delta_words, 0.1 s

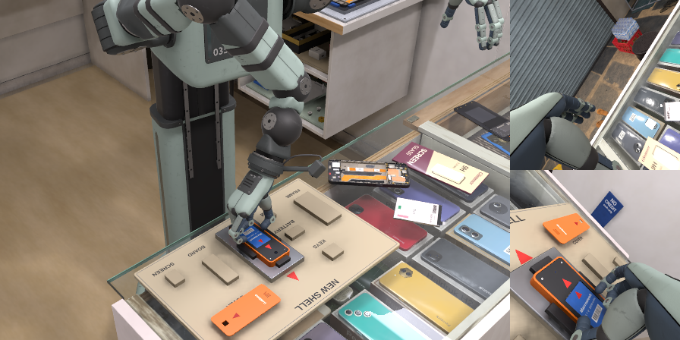R -1 786 840, 8 99 -10, -74 0 -68, 23, tips 14 15 91, 14 63 92, 5 37 58, -8 34 51. L 373 501 1060, 0 100 0, -50 0 87, 81, tips 13 10 103, 18 -89 104, 3 -89 105, -11 -90 102. Base. Camera 818, 0 61 80, 100 0 0

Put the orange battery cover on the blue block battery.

R up 1 open 1t500500500i500501499m500500504r500500504 L right 0 B500500500
